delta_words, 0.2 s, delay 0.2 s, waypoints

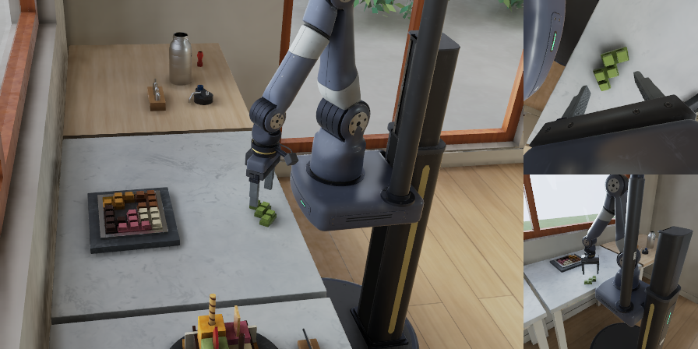R 58 951 1479, -1 100 0, -40 0 -92, 82. Base. Camera 1836, 3 52 86, 100 -6 0

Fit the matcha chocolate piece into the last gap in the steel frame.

R right 6 down 3 away 2 cw 1 B500500500
